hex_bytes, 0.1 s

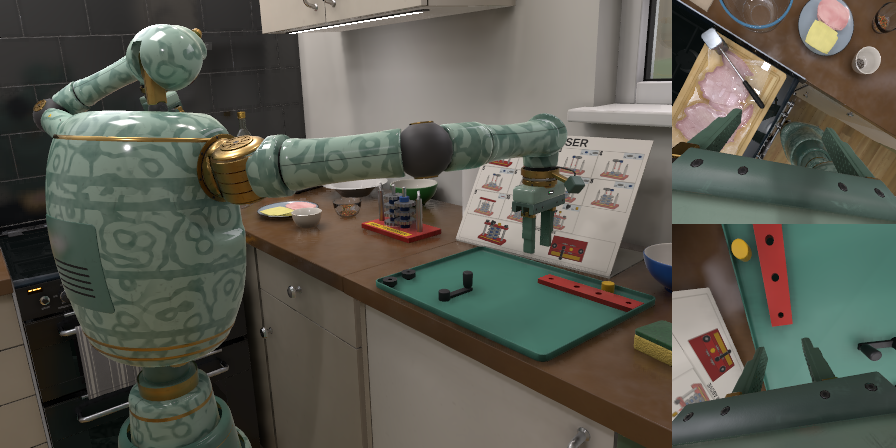R 377 367 1067, 0 100 0, -78 0 -63, 48. L -452 162 1549, 18 96 23, 78 0 -62, 110. Base. Camera 446, -2 27 96, 100 6 0

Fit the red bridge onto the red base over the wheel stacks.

90E81F84C8017F584990F800800800800800800000800800800
